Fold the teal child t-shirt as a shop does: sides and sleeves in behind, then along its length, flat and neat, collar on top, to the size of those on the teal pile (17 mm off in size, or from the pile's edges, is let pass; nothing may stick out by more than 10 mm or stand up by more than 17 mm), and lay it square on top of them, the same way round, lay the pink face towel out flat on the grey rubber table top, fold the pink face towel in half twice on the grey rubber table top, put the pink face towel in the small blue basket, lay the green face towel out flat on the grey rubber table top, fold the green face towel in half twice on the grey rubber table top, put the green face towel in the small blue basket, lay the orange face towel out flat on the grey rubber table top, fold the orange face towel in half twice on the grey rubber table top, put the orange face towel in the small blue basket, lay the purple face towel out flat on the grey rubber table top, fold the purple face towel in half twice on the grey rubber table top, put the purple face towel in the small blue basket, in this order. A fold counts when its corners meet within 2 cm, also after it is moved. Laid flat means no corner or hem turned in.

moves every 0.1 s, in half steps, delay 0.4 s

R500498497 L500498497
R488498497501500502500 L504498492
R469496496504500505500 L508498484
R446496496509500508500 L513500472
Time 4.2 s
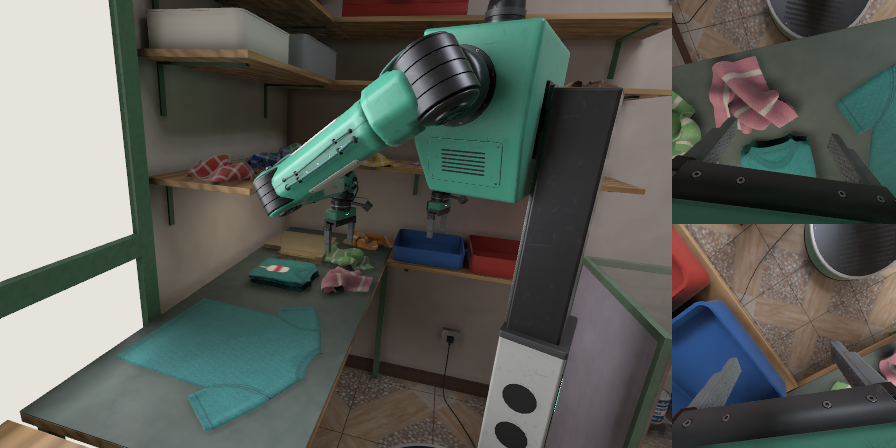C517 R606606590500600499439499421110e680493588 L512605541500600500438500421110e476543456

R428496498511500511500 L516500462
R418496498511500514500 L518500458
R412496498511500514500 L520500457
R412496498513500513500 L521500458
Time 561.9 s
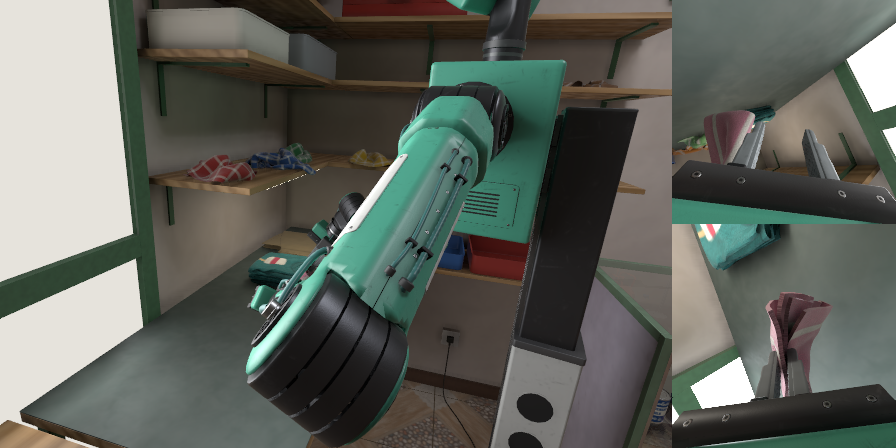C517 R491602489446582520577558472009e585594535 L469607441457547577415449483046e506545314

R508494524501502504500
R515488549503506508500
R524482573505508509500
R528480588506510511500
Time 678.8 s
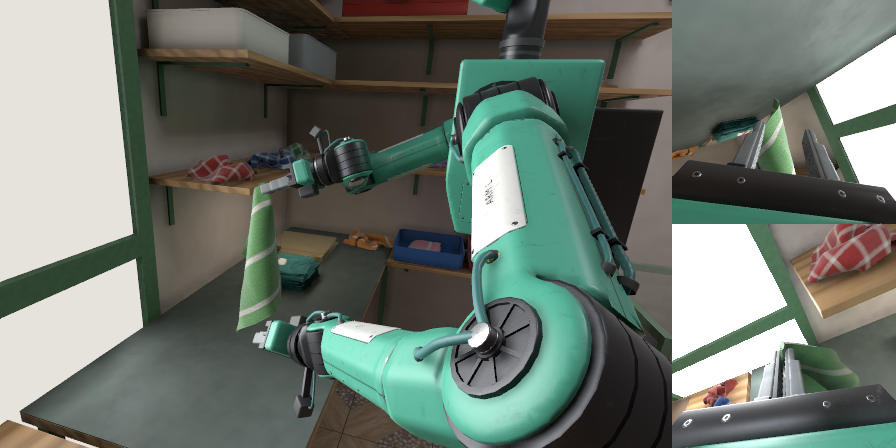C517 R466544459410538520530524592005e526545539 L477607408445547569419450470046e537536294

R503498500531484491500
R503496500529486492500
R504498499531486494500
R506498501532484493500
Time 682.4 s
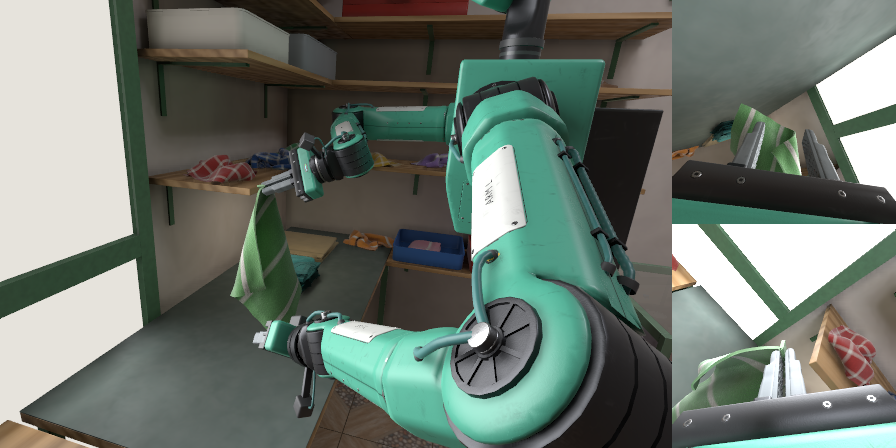C517 R466544459410541517476423559005e516506542 L477607408445547569419450470046e537536294

hold
hold
hold
hold
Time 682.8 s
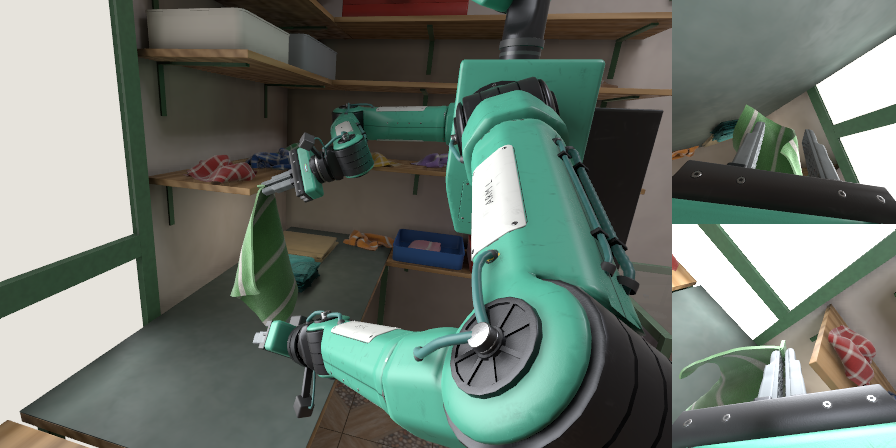C517 R466544459410541517476423559005e516506542 L477607408445547569419450470046e537536294

hold
hold
hold
hold
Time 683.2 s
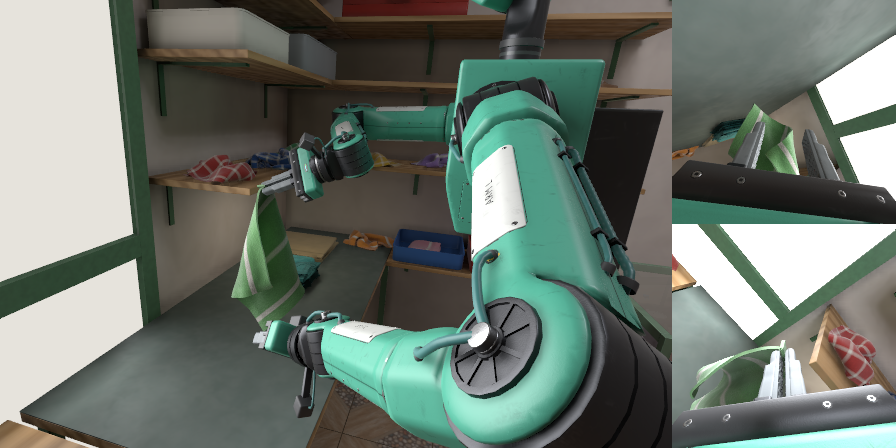C517 R466544459410541517476423559005e516506542 L477607408445547569419450470046e537536294

hold
hold
hold
hold
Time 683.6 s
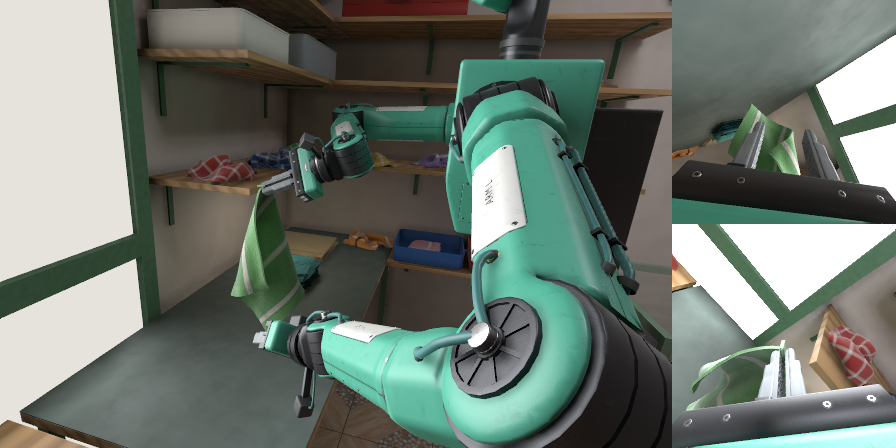C517 R466544459410541517476423559005e516506542 L477607408445547569419450470046e537536294

hold
hold
hold
hold
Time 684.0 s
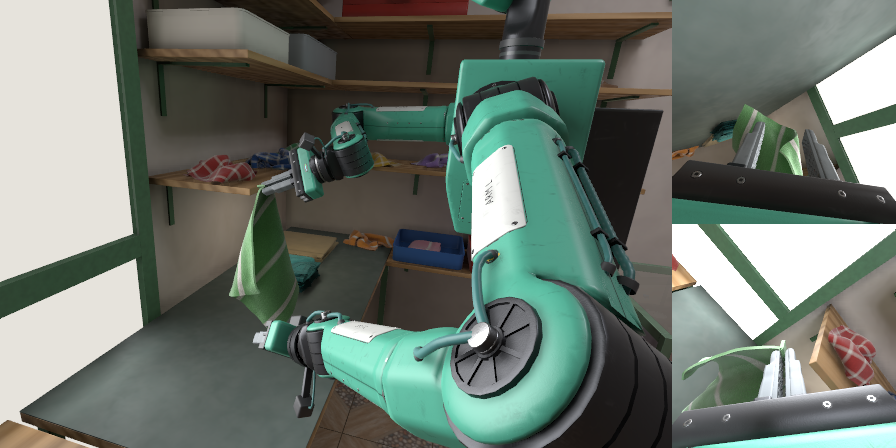C517 R466544459410541517476423559005e516506542 L477607408445547569419450470046e537536294

hold
hold
hold
hold
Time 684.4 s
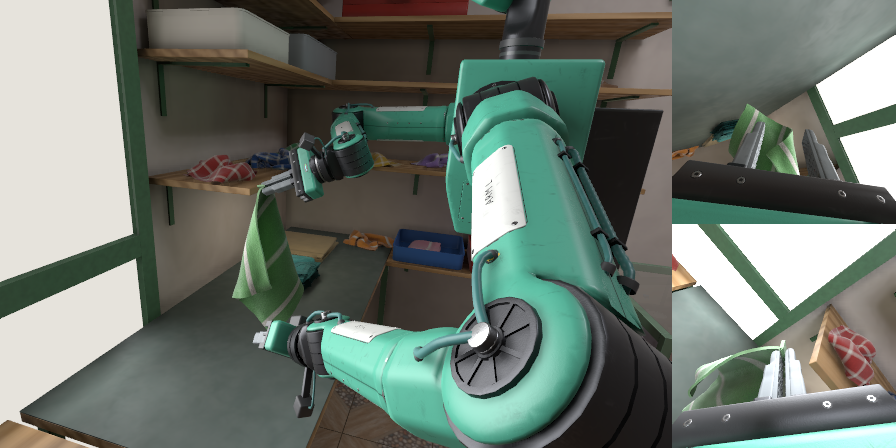C517 R466544459410541517476423559005e516506542 L477607408445547569419450470046e537536294

hold
hold
hold
hold
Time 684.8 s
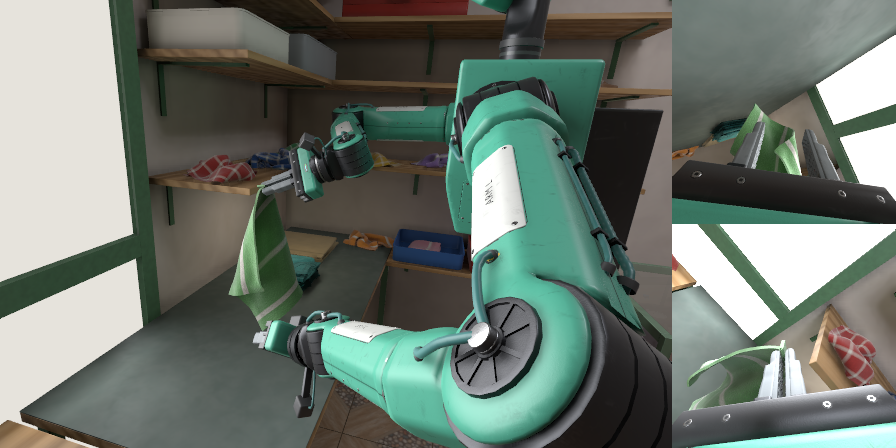C517 R466544459410541517476423559005e516506542 L477607408445547569419450470046e537536294

hold
hold
hold
hold
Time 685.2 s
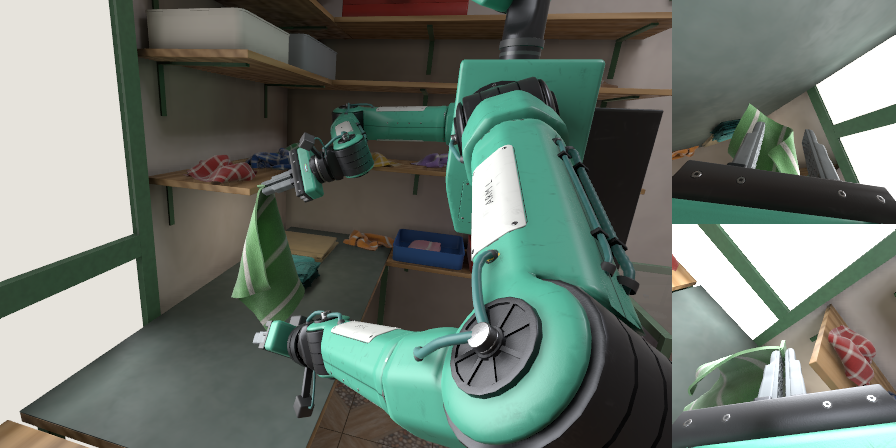C517 R466544459410541517476423559005e516506542 L477607408445547569419450470046e537536294

hold
hold
hold
hold
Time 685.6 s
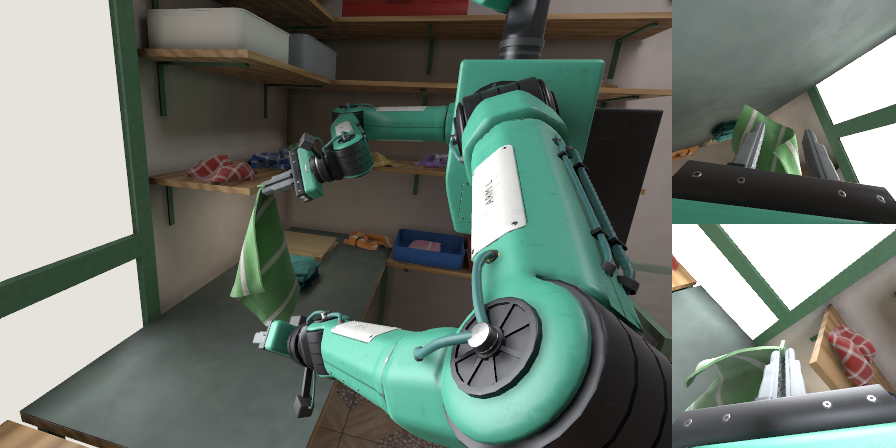C517 R466544459410541517476423559005e516506542 L477607408445547569419450470046e537536294

hold
hold
hold
hold
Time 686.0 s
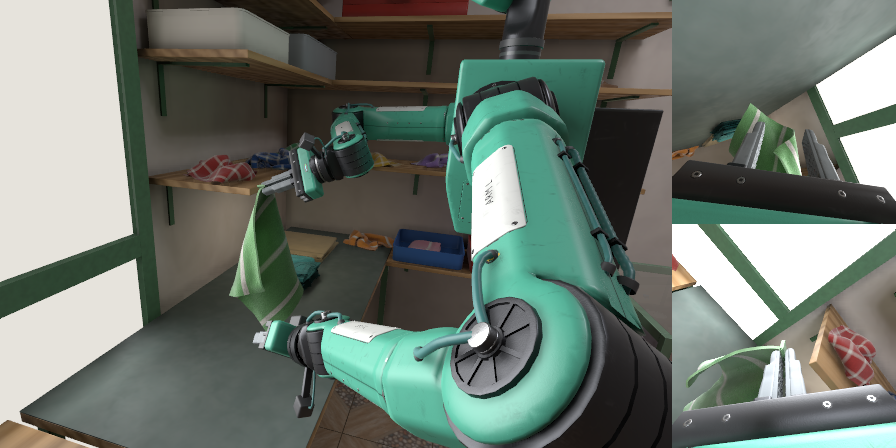C517 R466544459410541517476423559005e516506542 L477607408445547569419450470046e537536294

hold
hold
hold
hold
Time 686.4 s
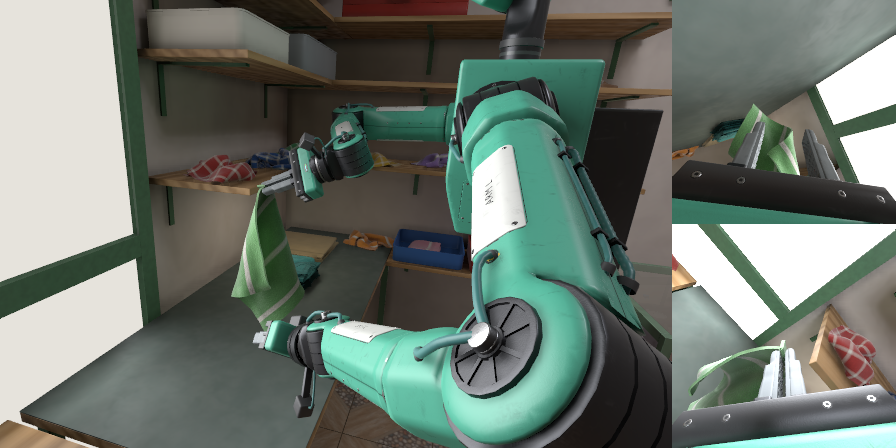C517 R466544459410541517476423559005e516506542 L477607408445547569419450470046e537536294

hold
hold
hold
hold
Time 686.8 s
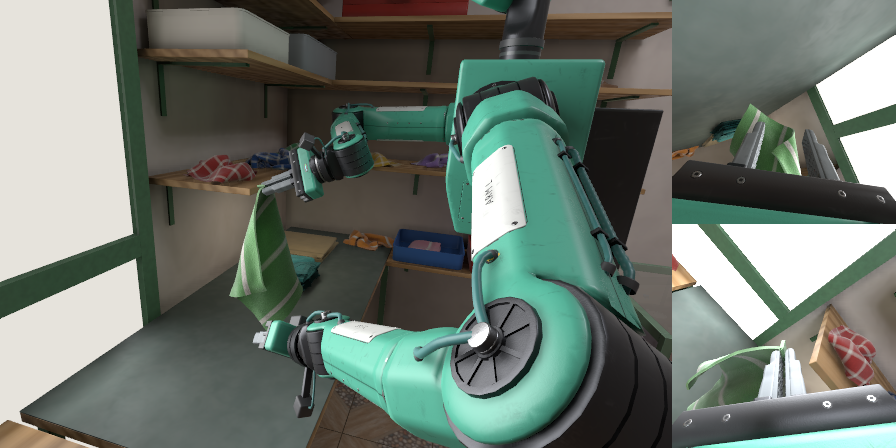C517 R466544459410541517476423559005e516506542 L477607408445547569419450470046e537536294

hold
hold
hold
hold
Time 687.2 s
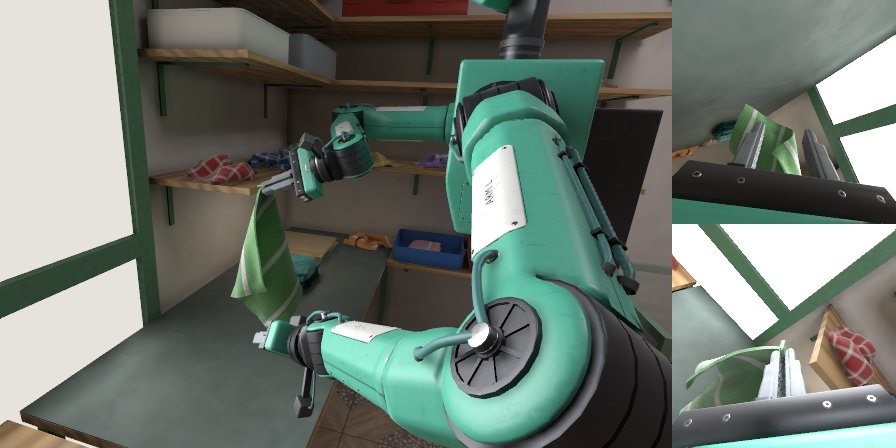C517 R466544459410541517476423559005e516506542 L477607408445547569419450470046e537536294

hold
hold
hold
hold
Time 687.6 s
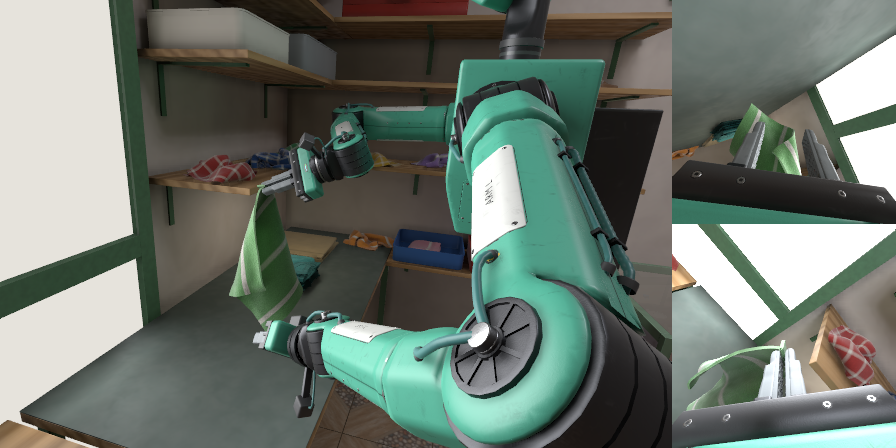C517 R466544459410541517476423559005e516506542 L477607408445547569419450470046e537536294

hold
hold
hold
hold
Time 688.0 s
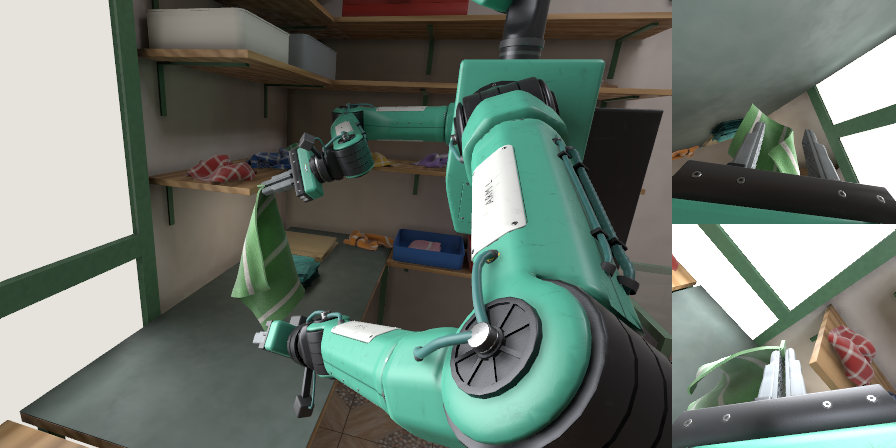C517 R466544459410541517476423559005e516506542 L477607408445547569419450470046e537536294

hold
hold
hold
hold
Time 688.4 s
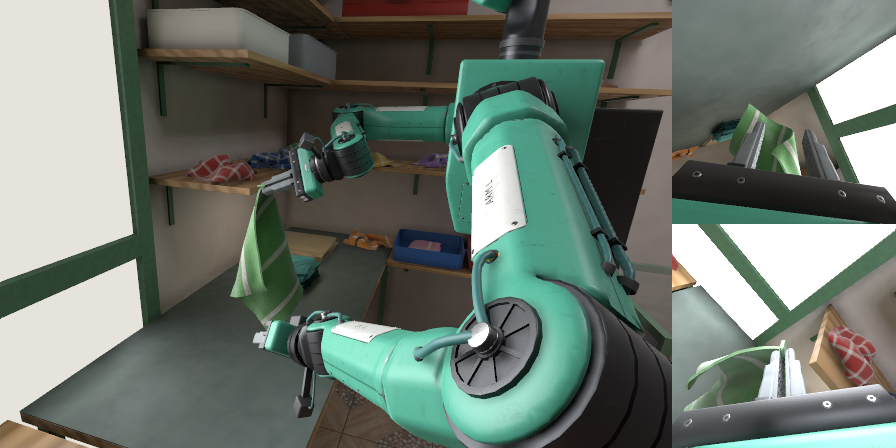C517 R466544459410541517476423559005e516506542 L477607408445547569419450470046e537536294

hold
hold
hold
hold
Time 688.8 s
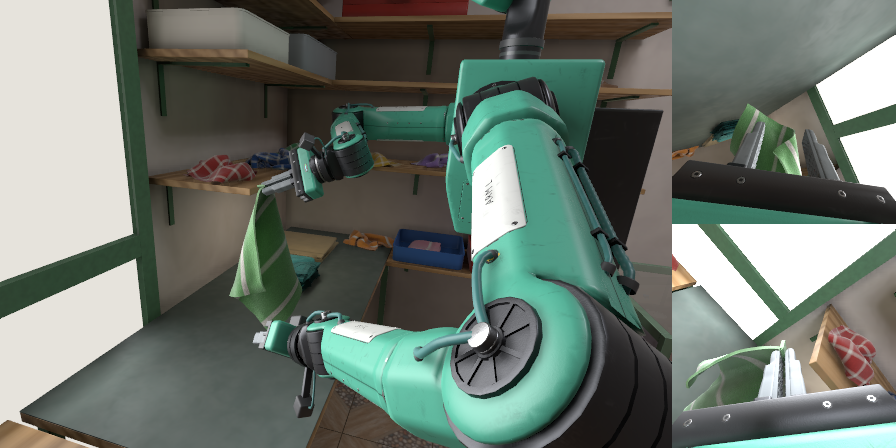C517 R466544459410541517476423559005e516506542 L477607408445547569419450470046e537536294

hold
hold
hold
hold
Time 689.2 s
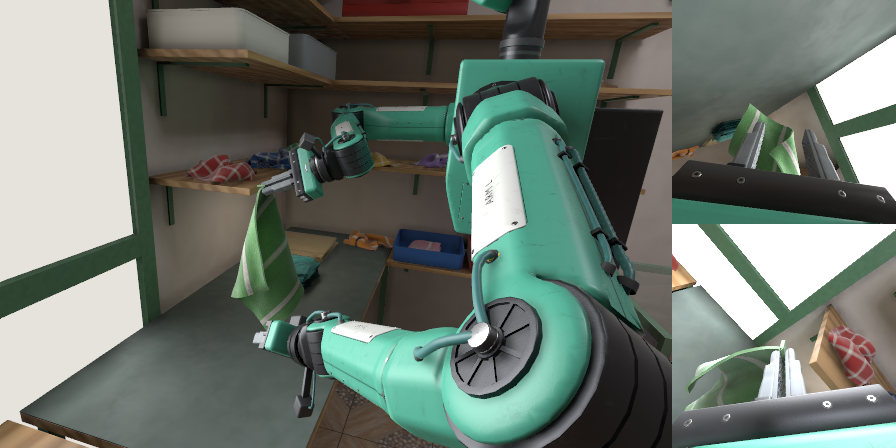C517 R466544459410541517476423559005e516506542 L477607408445547569419450470046e537536294

hold
hold
hold
hold
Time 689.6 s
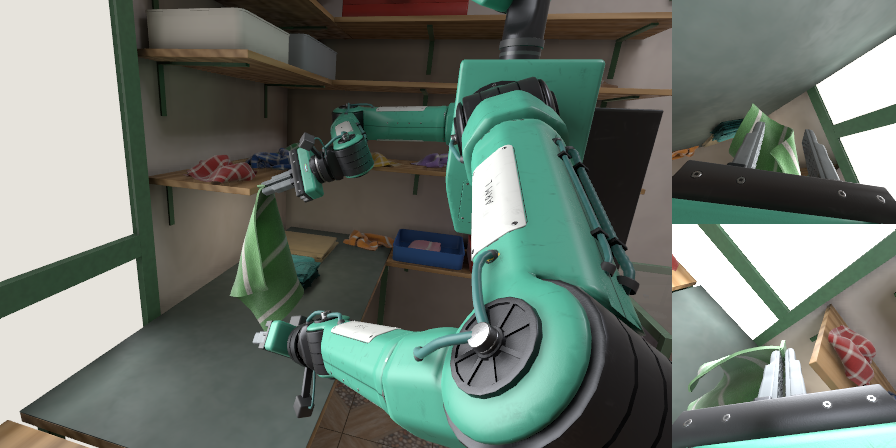C517 R466544459410541517476423559005e516506542 L477607408445547569419450470046e537536294

hold
hold
hold
hold
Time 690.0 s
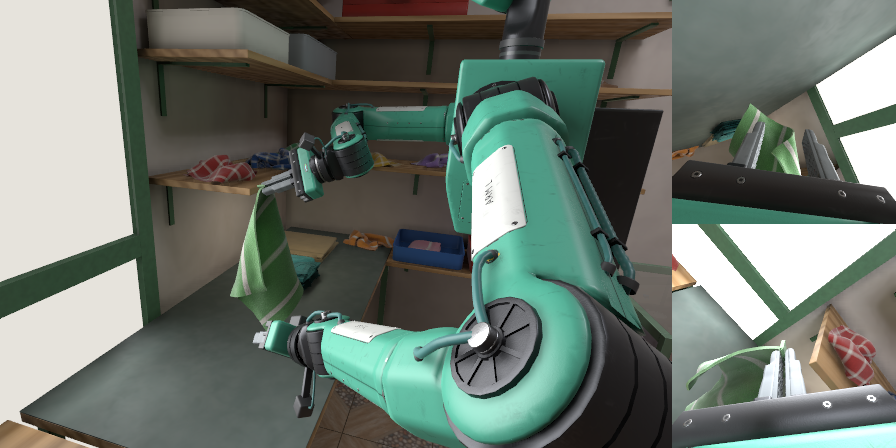C517 R466544459410541517476423559005e516506542 L477607408445547569419450470046e537536294

hold
hold
hold
hold
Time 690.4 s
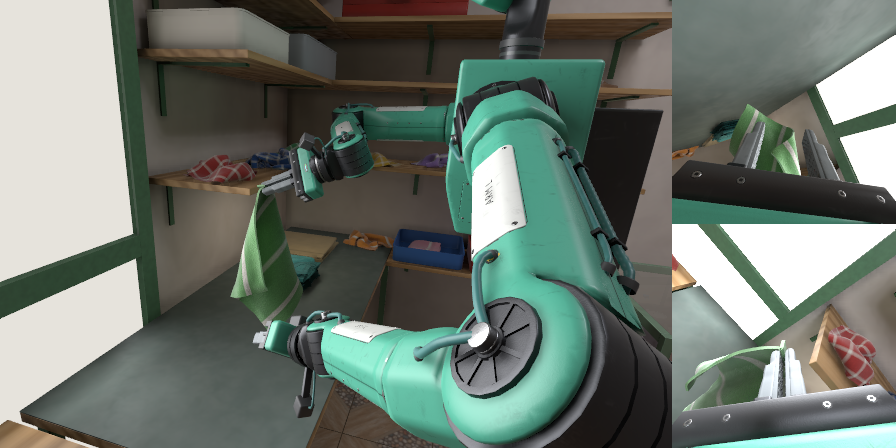C517 R466544459410541517476423559005e516506542 L477607408445547569419450470046e537536294

hold
hold
hold
hold
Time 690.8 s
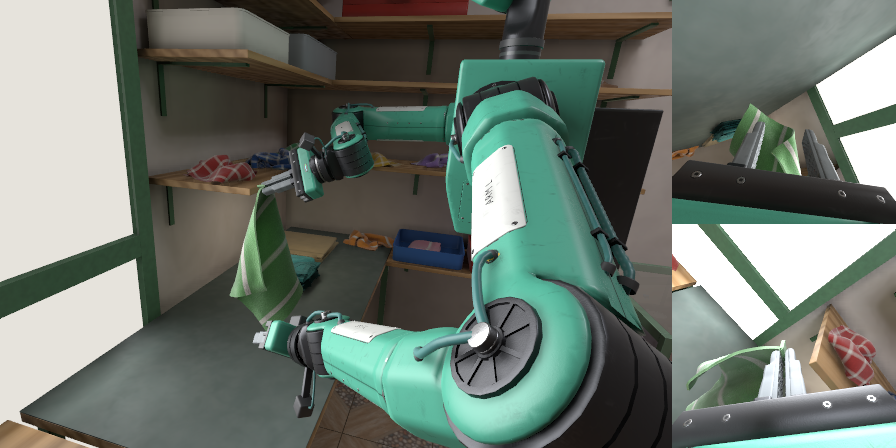C517 R466544459410541517476423559005e516506542 L477607408445547569419450470046e537536294

hold
hold
hold
hold
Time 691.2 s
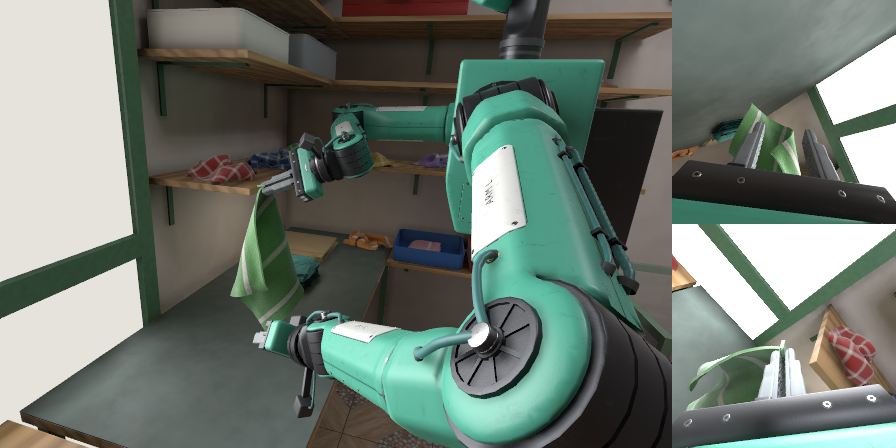C517 R466544459410541517476423559005e516506542 L477607408445547569419450470046e537536294

hold
hold
hold
hold
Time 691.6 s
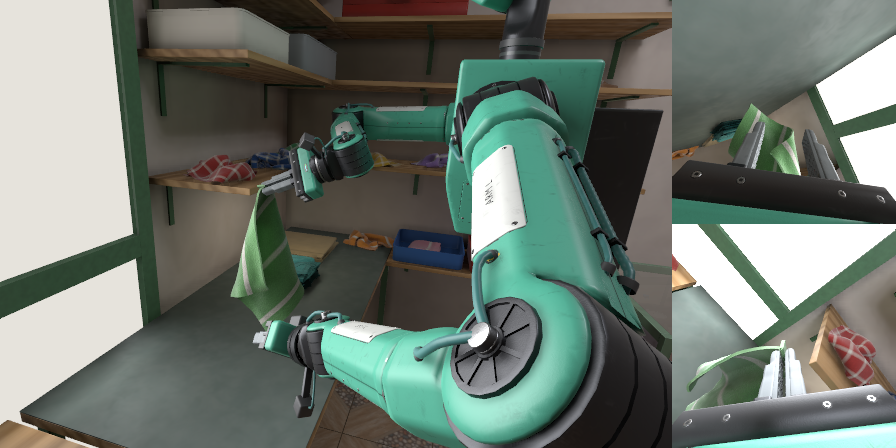C517 R466544459410541517476423559005e516506542 L477607408445547569419450470046e537536294

hold
hold
L506494511501492502500
L507490522504484502500
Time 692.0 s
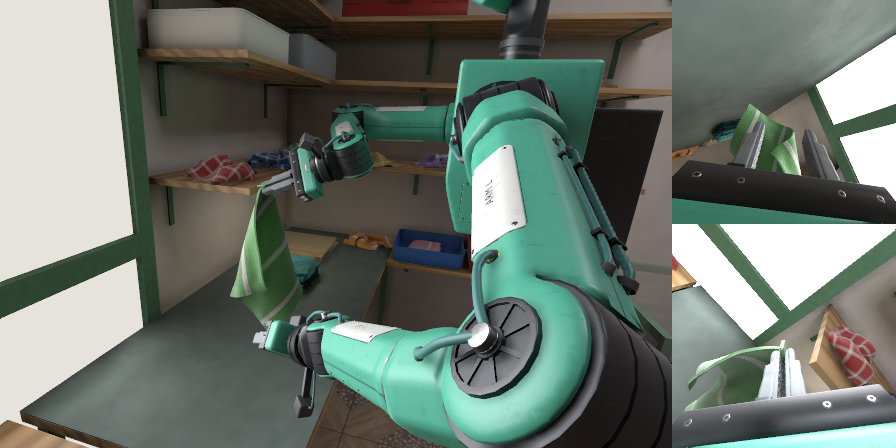C517 R466544459410541517476423559005e516506542 L477607408445547569419450470046e537536294

L510484533507476502500
L511482540508472501500e517564525
L512482541508468501500e521576534
L512482541510468503503
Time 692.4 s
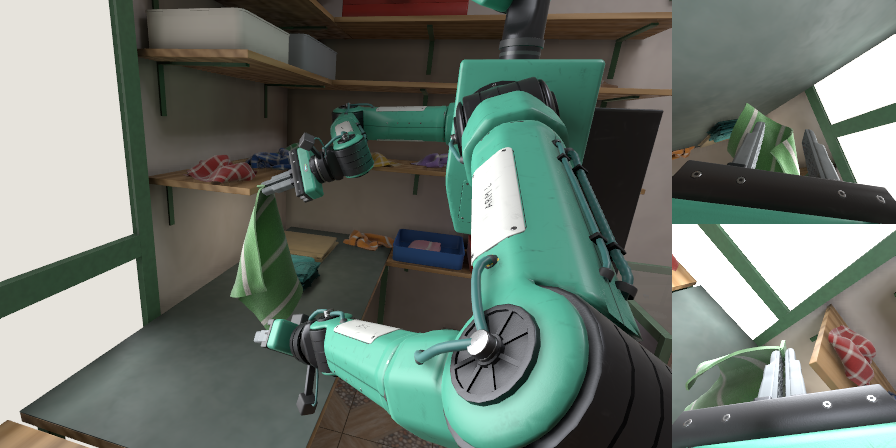C517 R466544459410541517476423559005e516506542 L478606409442546568420450467046e538537295

L514482540510468503500
R504498502 L512484539507468502500
L511484540507470502500
L511484540510470503500
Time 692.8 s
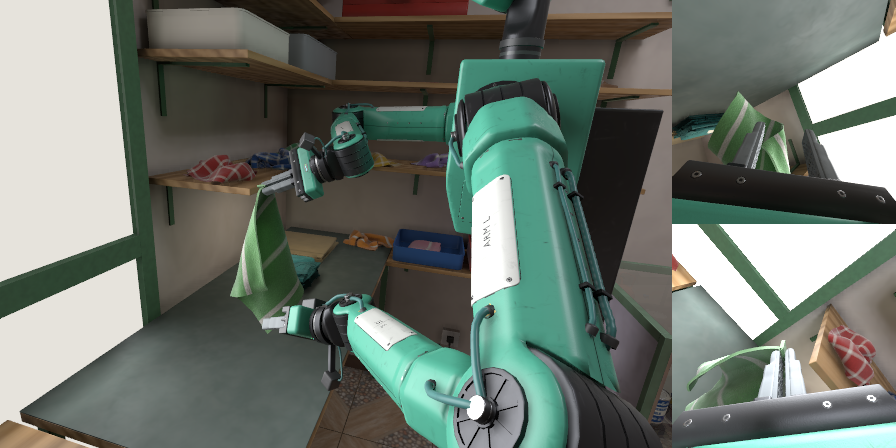C517 R466544459410541517476423559005e516506542 L479603416430542558429451450046e542550300

L512488539510468503500
L514490537510468503500e546576588
L511488537508470504500
L507488538506470505500
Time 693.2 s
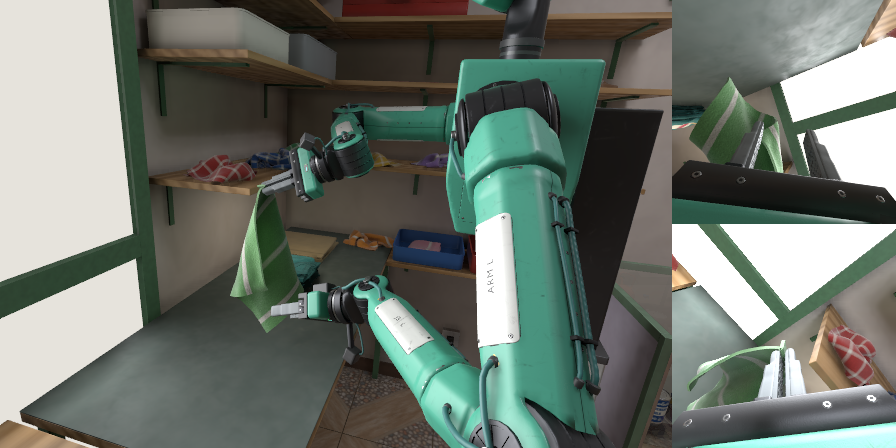C517 R467544459410541517476423559005e516506542 L481599426416537540446455429049e551570312

L501490540505468506500
L495490539506468508500
L491488540506468508500
L488490543506470505500
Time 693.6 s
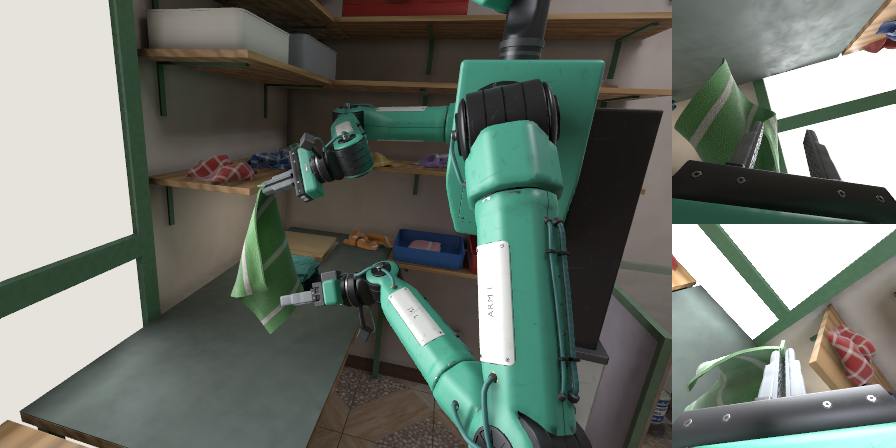C517 R467544459410541517476423559005e516506542 L483597434408533522465459416049e562586331

L485492542506470505500
L484492541505470506500e493518602
L487494533505476506500
L492496522504484505500
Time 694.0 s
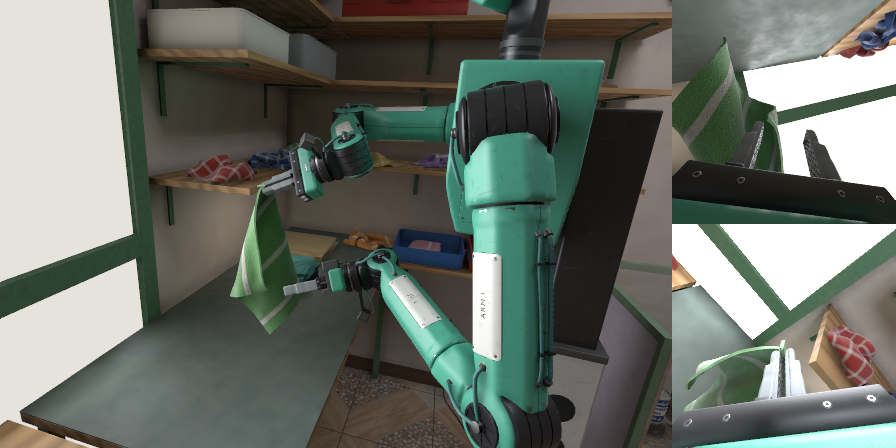C517 R467544459410541517476423559005e516506542 L481595442404528500489462408049e569597355

L496496508501492502500
hold
hold
hold
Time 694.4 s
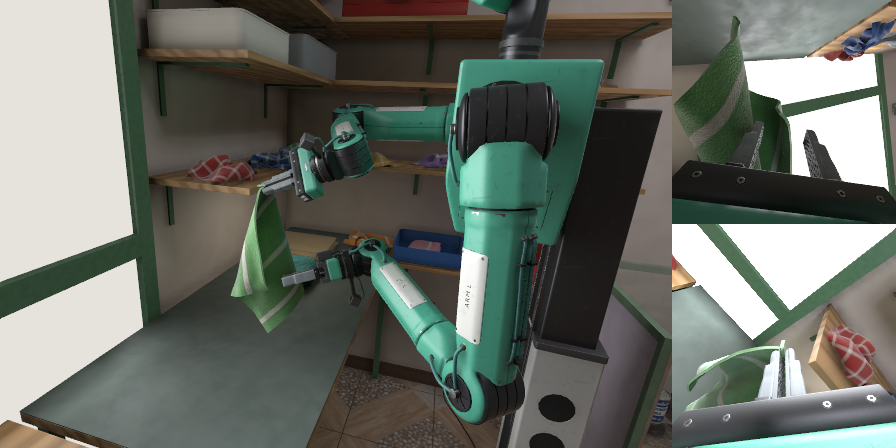C517 R466544460410541517476423559005e516506542 L478594451405524482509466406049e569601376

L503500500
hold
hold
hold
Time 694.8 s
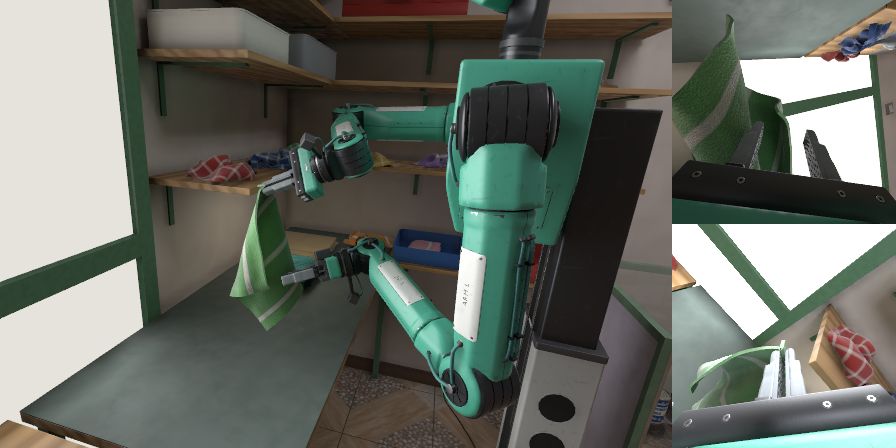C517 R467544459410541517476423559005e516506542 L477594451405524480511466407049e569602380

hold
hold
hold
hold
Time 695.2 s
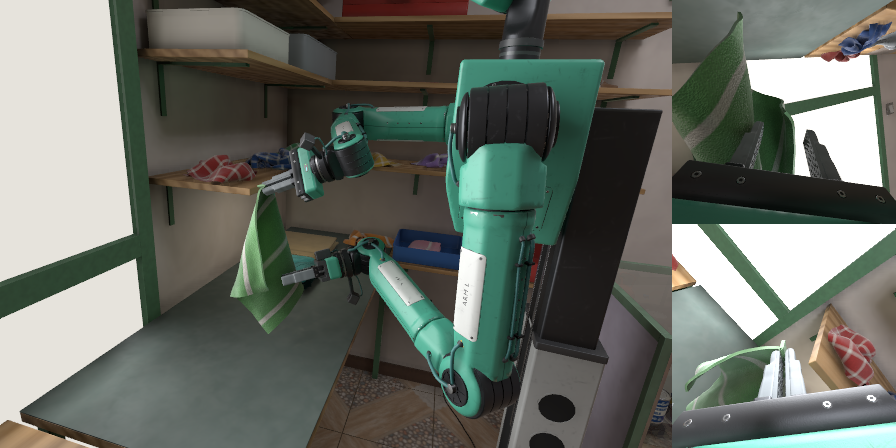C517 R467544460410541517476423559005e516506542 L477594451405524480511466407049e569602380

hold
hold
hold
hold
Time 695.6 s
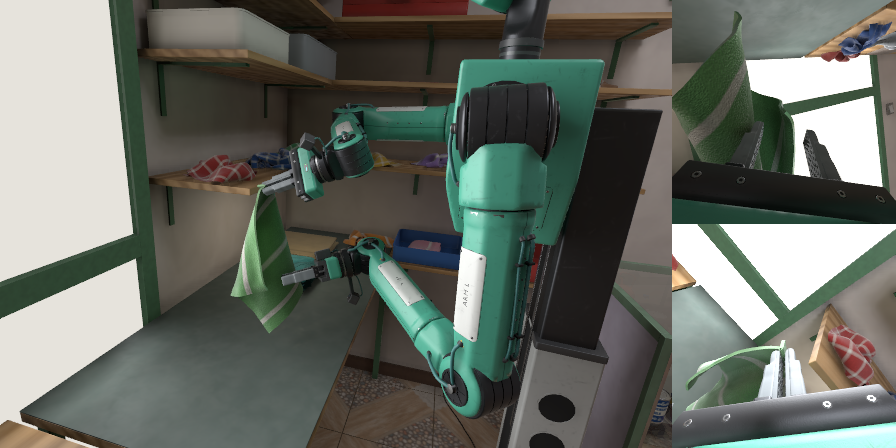C517 R467544460410541517476423559005e516506542 L477594451405524480511466406049e569602380

hold
hold
hold
hold
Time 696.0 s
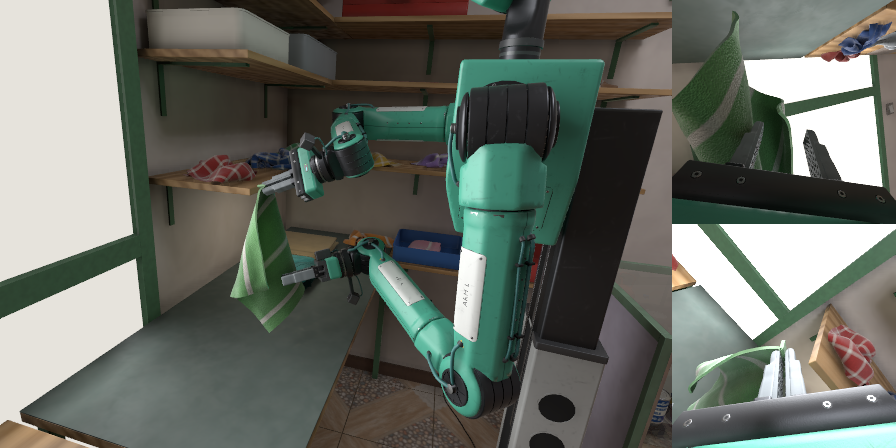C517 R467544460410541517476423559005e516506542 L477594451405524480511466406049e569602380

hold
hold
hold
hold
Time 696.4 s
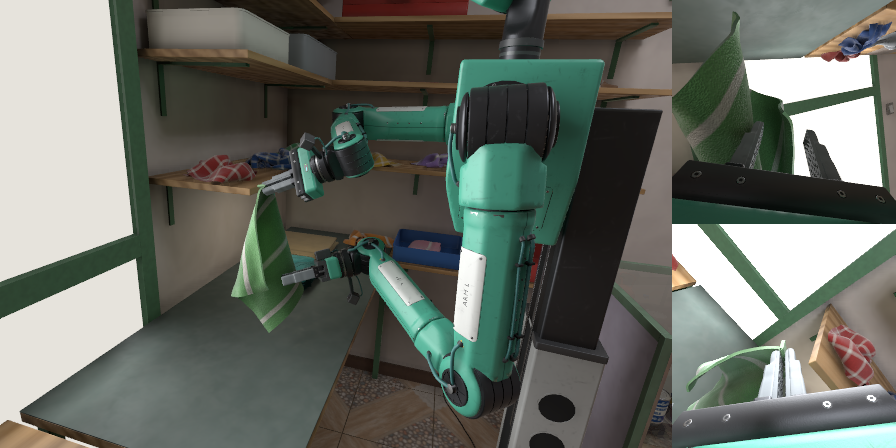C517 R467544460410541517476423559005e516506542 L477594451405524480511466407049e569602380

hold
hold
hold
hold
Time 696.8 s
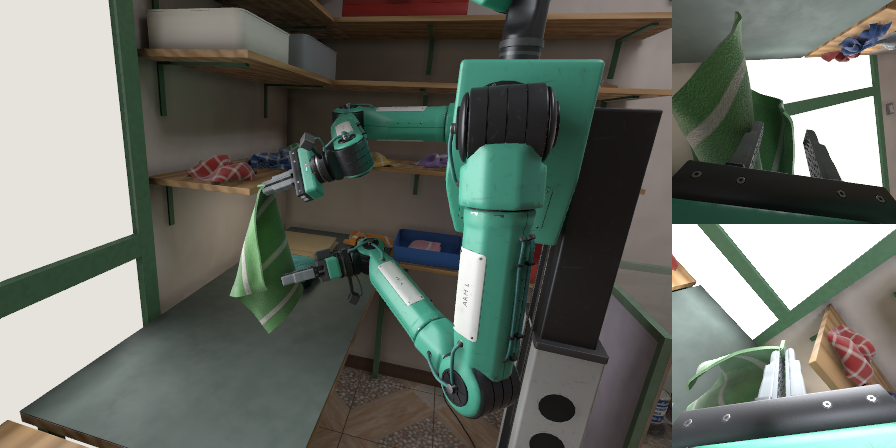C517 R467544460410541517476423559005e516506542 L477594451405524480511466407049e569602380

hold
hold
hold
hold
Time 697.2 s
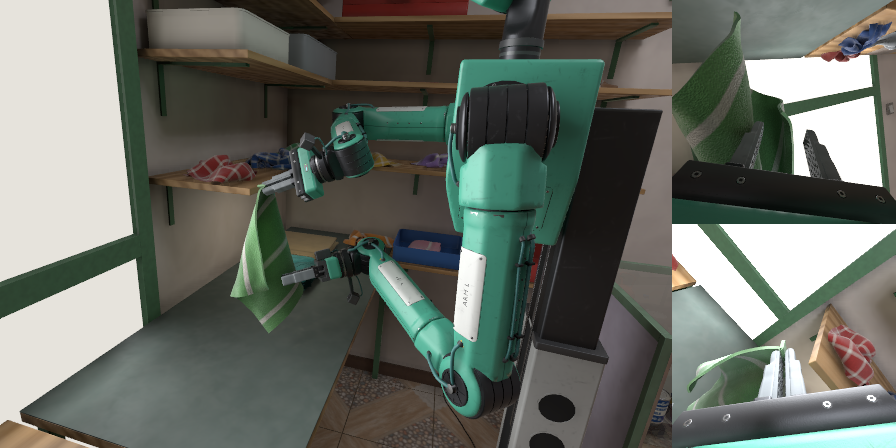C517 R467544460410541517476423559005e516506542 L477594451405524480511466407049e569602380

hold
L493500498
L482504496500500500497
L471508495
L464510493
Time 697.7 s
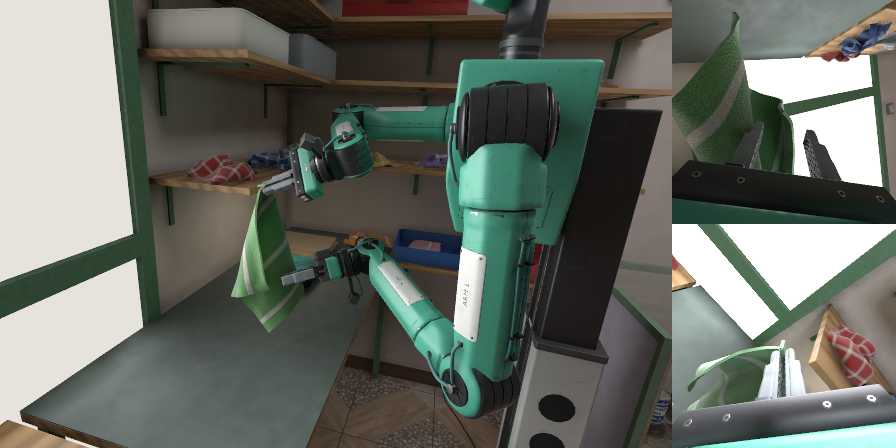C517 R467544460410541517476423559005e516506542 L477594451405524480511466406049e569602380

L461510492
L464510493
L472508494
L482504496500500500497
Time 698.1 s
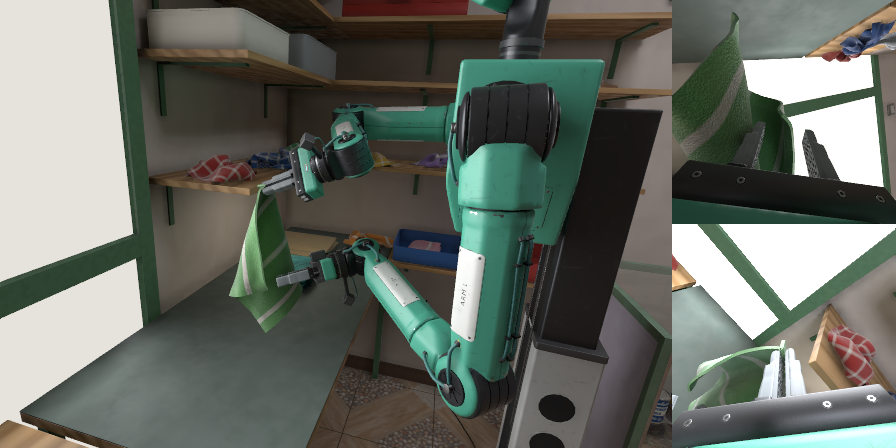C517 R467544460410541517476423559005e516506542 L475595451405524480511466407046e566602380

L493500498
hold
hold
hold
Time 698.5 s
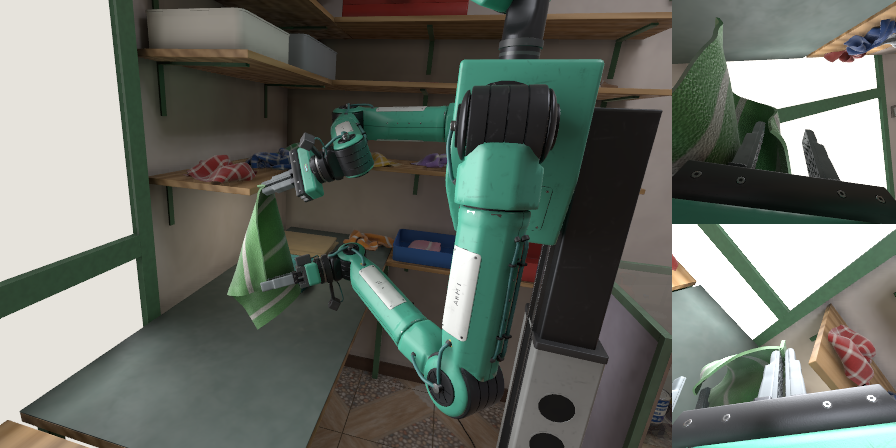C517 R466544460410541517476423559005e516506542 L466597449405524480511466407046e562602380

hold
hold
L500498500500500500493
hold
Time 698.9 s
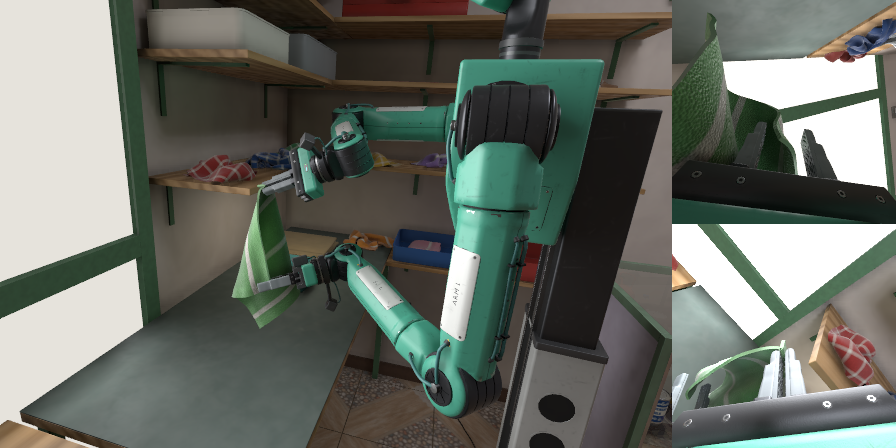C517 R467544460410541517476423559005e516506542 L464598449405524480511466407043e561602380

L503498500
L503498500500500500493
hold
L502498499500500500493
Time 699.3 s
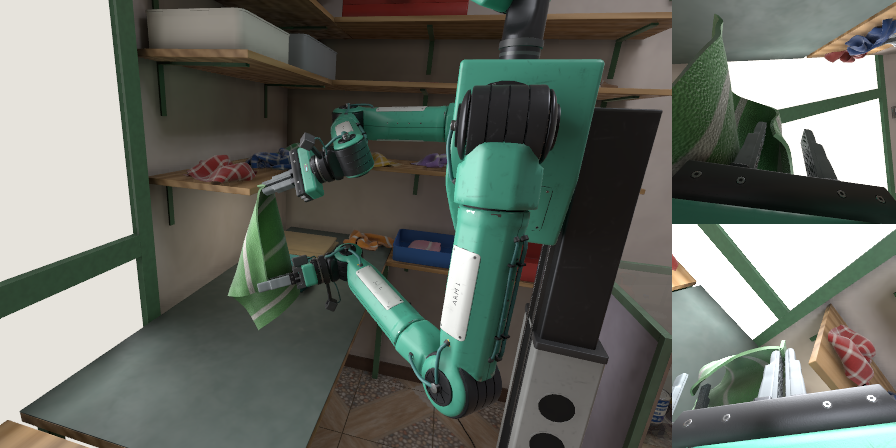C517 R467544459410541517476423559005e516506542 L464598449405524480511466407043e561602380

hold
L503500500500500500493
hold
L503498500501500502494
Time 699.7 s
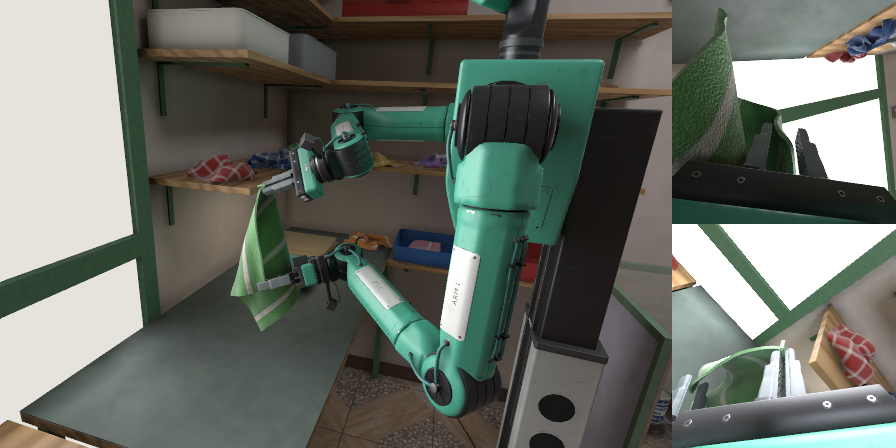C517 R467544459410541517476423559005e516506542 L464598449405524480511466407029e561602380

hold
L502498499500500500497
hold
L502498499500500500497
